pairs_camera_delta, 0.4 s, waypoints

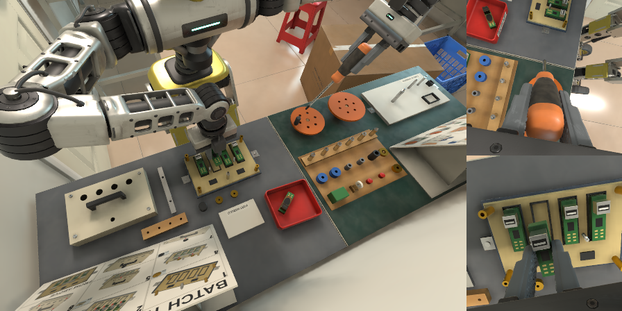R -55 -8 647, -4 48 88, 88 -39 26, 19. L 284 -221 550, -49 58 65, -40 -81 42, 29. Base. Camera 1451, 5 -48 -88

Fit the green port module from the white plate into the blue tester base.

R: position x=-6 y=+3 z=+26 rotation rx=+0.2 ry=+2.0 rz=+4.1 grip=-19 | L: position x=+0 y=+0 z=+0 grip=-27 | base forward=+0 left=+0 turn_left=+0.0
